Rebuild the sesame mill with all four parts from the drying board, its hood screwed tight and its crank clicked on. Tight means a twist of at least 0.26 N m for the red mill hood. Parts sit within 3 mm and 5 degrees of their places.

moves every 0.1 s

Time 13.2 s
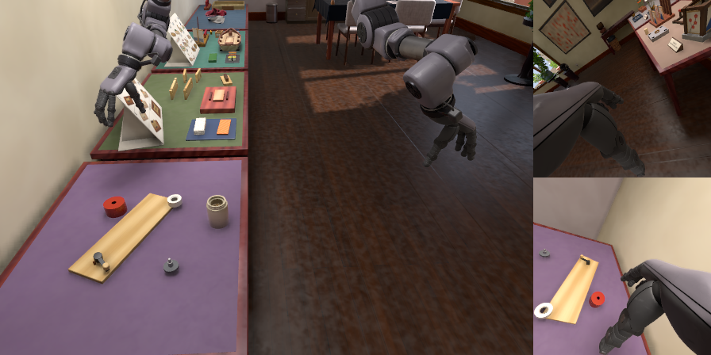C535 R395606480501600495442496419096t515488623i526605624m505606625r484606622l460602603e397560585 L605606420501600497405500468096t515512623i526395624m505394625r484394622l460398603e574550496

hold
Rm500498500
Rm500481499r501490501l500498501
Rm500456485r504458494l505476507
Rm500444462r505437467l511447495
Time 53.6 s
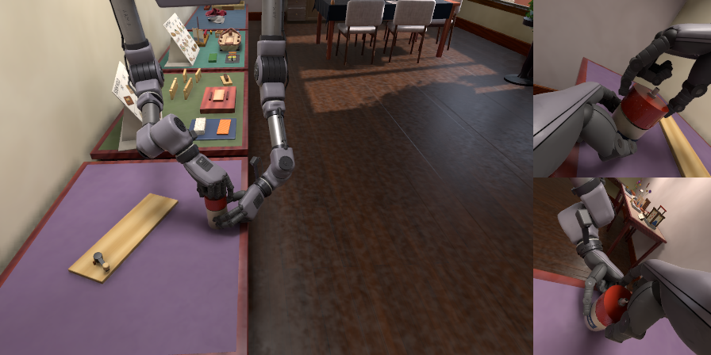C535 R462650440499600500596501470045t514504624i524584626m505543573r489540565l473538558e404588516 L463666441408538493493501600054t515486624i524417625m505417626r488457556l472460551e502586517

R501500500500454500500i500505500m500500501r500500501l500500501
R502500501500448500500t501500500
R502500501501446500500t501501500i500502500
R502500502501444500500
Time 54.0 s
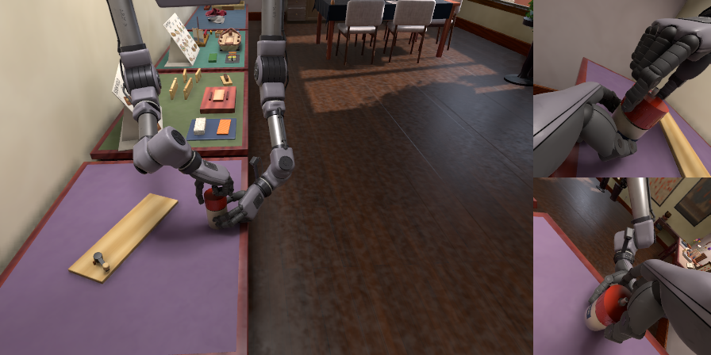C535 R463650440500600499591501543047t515504624i524589626m505543574r489540566l473538559e406587498 L463666441408538493493501600054t515486624i524417625m505417626r488457556l472460551e502586518

R501499501501450500500
R500499502501455500500i500498500
R500499502501466500500t500504500i499495500
R500499502501476501500
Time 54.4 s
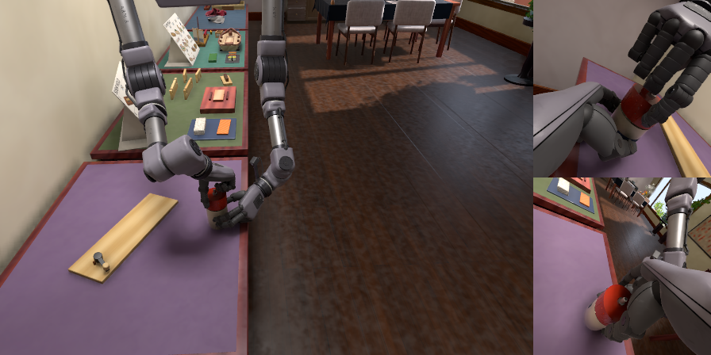C535 R463650440501600499556500583045t515505624i524587626m505543574r489540566l473538559e414582484 L463666441408538493493501600054t515486624i524417625m505417626r488457556l472460551e502586517

R500500502501487501500t500504500i499495500
Rt500504500i500495500
R500500500500500500500t500499500i500495500
R500500500i500499500
R500500500500502500500t500512500i499488499m500500499r500500499l500500499
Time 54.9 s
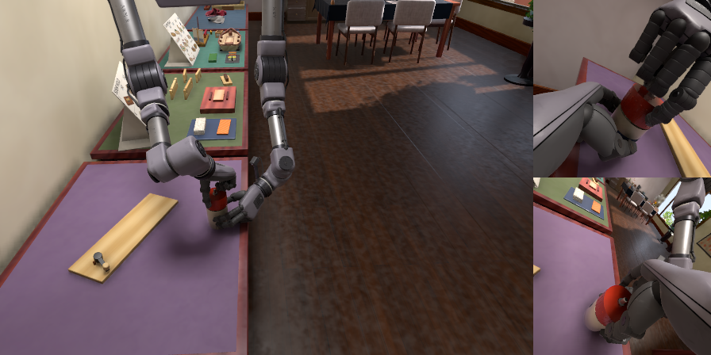C535 R463650441500600500546500589041t515506624i524581626m505543574r489540566l473538559e416581482 L463666441408538493493501600054t515486624i524417625m505417626r488457556l472460551e502586517

R500500499500508500500t501527497i498476495m500500497r500500497l500500497
R500500499500516500500t502537494i497467491
R500501499500527500500m500500497r500500497
R500501498500537500500t505536493i497466490m500500497r500500497l500500498
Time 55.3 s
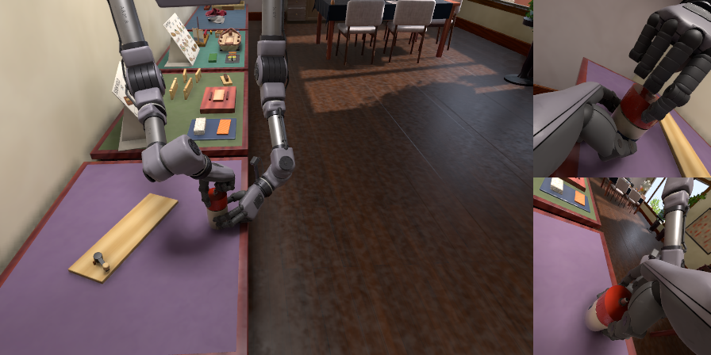C535 R463650441500600500565500576037t512510624i523580626m505543571r489540563l473538556e413583486 L463666441408538493493500600054t515486624i524417625m505417626r488457556l472460551e502586517

R500501499500546500500t507535493m500500497l500500498
R500501499499551500500i497465490m500500497r500500497l500500498
R499501499499554500500m500500497r500501497l500501498
R498501499499554500500t505527496i498473494r500500498
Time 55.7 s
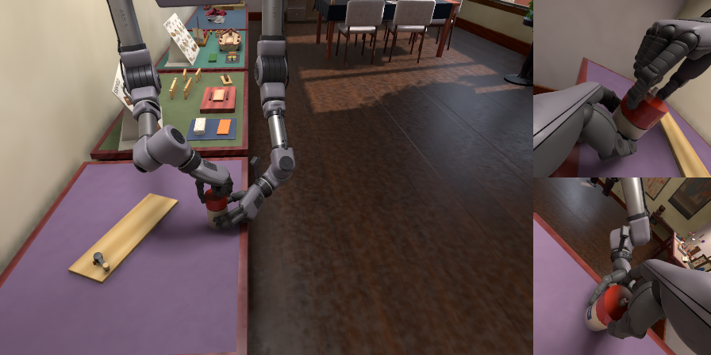C535 R463650440499600500596501527037t513510624i523580626m505543568r489540560l473538554e405587502 L463666441408538493493500600054t515486624i524417625m505417626r488457556l472460551e502586517

R498501499499551499500t501509500i499491499m500500501r500500501l500500501
R499500499499543499500t499500500i500501500 Lt506455484i499525496m499524494
R499500500499533500500t499500500r500500502
R499500500500522500500t499500500i500501500
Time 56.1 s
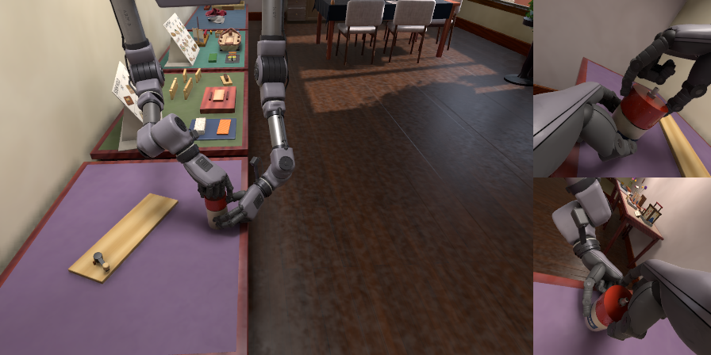C535 R462650440500600500590500456040t512507624i524581626m505543568r489540560l473538555e404588518 L463666441408538493493500600054t515486624i524417625m505417626r488457556l472460551e502586517

R500500500500505500500t501500500i500501500
R501500500500488500500t501498500i500503500
R501501500500473500500t502494500i500507500m500500502r500500502l500500501
R501500500500462500500t503494500m500500504r500500503l500499503
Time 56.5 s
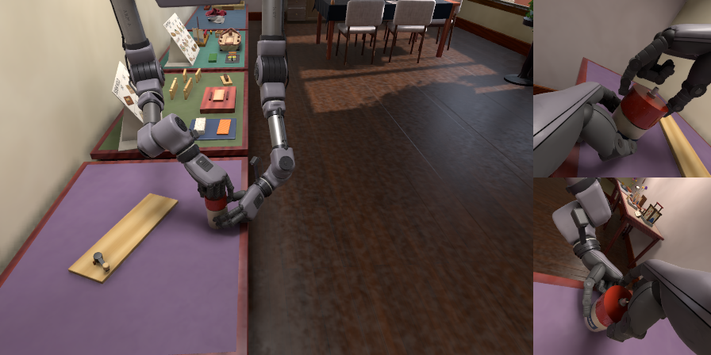C535 R462650440500600500594500466044t512505624i524585626m505543569r489540561l473538555e404588515 L463666441408538493493501600054t515486624i524417625m505417626r488457556l472460551e502586517

R501500500500454500500t503497500m500500505r500500504l500499503
R502500500500448500500t502501500l500500503
R501500501500447500500r500500502l500500502
R501499501501446500500t500502500m500500501
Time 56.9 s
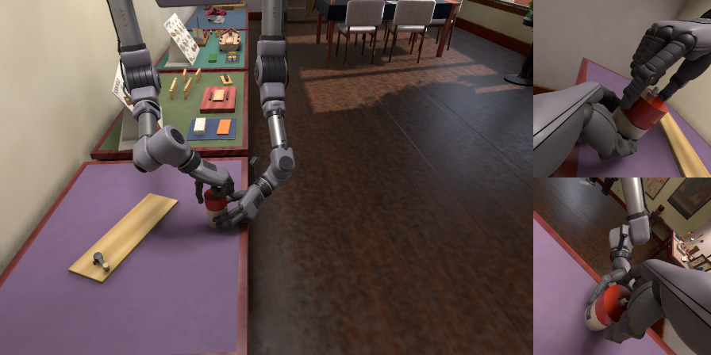C535 R463650440499600499597501526048t515502624i524589626m505543573r489540565l473538558e407587497 L463666441408538493493501600054t515486624i524417625m505417626r488457556l472460551e502586518

R501499502501451500500r500500501
R501499501501455500500i500498500
R500500502501466500500t500504500i500495500
R500499501501478500500
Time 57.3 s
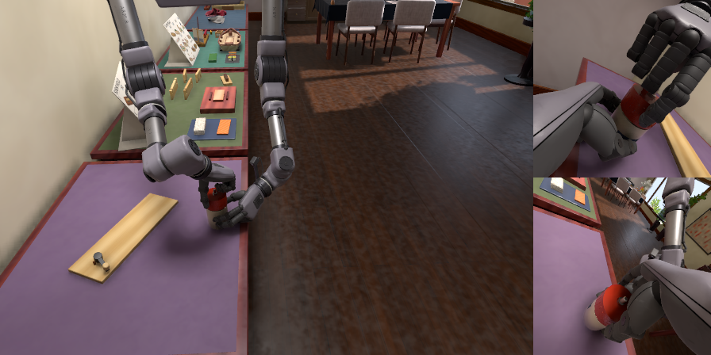C535 R463650440501600499556500583046t515504624i524587626m505543574r489540566l473537559e414582484 L463666441408538493493501600054t515486624i524417625m505417626r488457556l472460551e502586517

R500500501500495501500t500504500i500495500
R500500500500511501500t500504500i500495500
R499501500500527500500i500495500
R499501499500538500500t500499500i499495500
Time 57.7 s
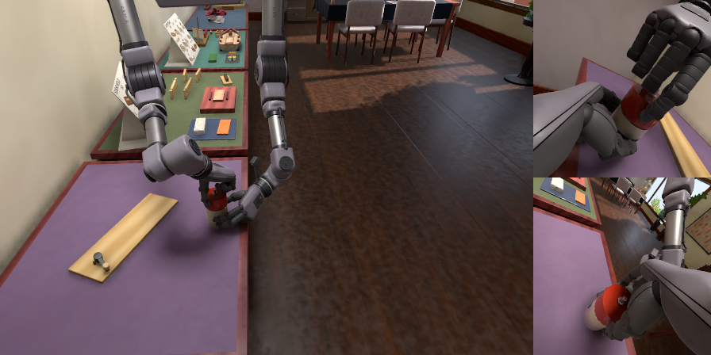C535 R463650440500600499565501576040t514507624i524582626m505543574r489540566l473537559e413583486 L463666441408538493493501600054t515486624i524417625m505417626r488457556l472460551e502586517

R499501499500546500500t501510500i499488499m500500499r500500499l500500499
R499501499500552500500t502525498i498477496m500500497r500500497l500500498
R498501499500555500500t503537494i497468491l500500497
R498500499500555499500t503527497i498476495l500500498
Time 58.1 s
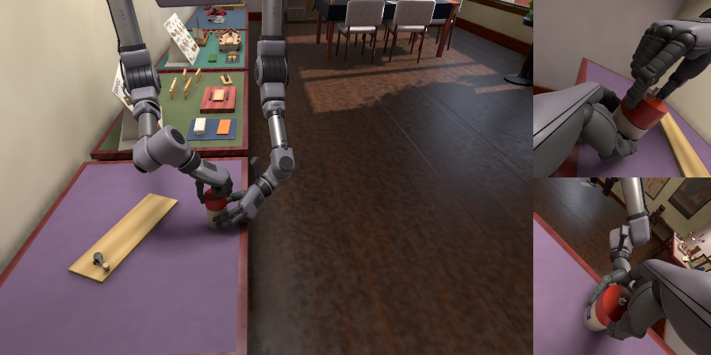C535 R463650440499600500599501517037t512509624i523579626m505543572r489540563l473537557e405587501 L463666441408538493493501600054t515486624i524417625m505417626r488457556l472460551e502586517

R499500499499550499500t502508500i499492499m500500501r500500501l500500501
R499500499499544500500t502498500i500501500m500500502r500500502l500500502
R499500500499533500500t502498500
R500500500499522500500t502498500i500501500
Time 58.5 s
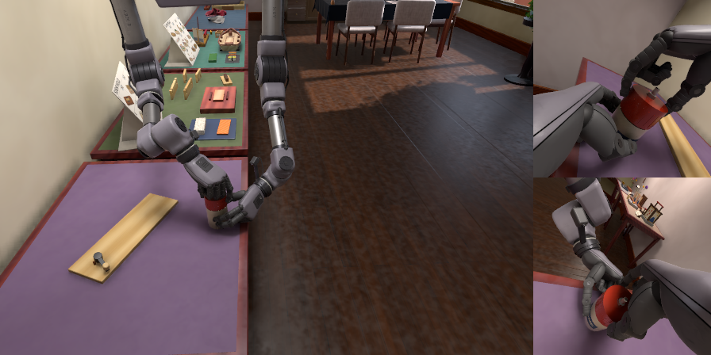C535 R462650440500600501590501456040t512506624i524581626m505543573r489540565l473537558e404588517 L463666441408538493493501600054t515486624i524417625m505417626r488457556l472460551e502586517

R500500500499505500500i500501500
R500500499499489500500t501497500i500503500
R501500499500474500500t501496500i501505500
R501500500500463500500
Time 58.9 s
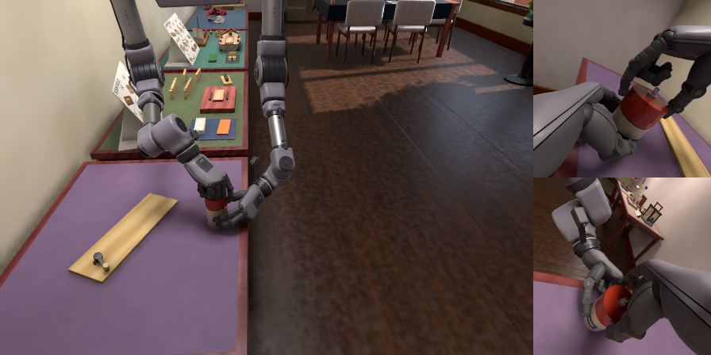C535 R462650440499600500594501466045t514504624i524584626m505543573r489540565l473537559e404588515 L463666441408538493493501600054t515486624i524417625m505417626r488457556l472460551e502586517

R502500500500454500500t501499500i501505500m500500501r500500501l500500501
R502500500500448500500
R501499500501446500500t500502500
R501499501501447500500t500502500
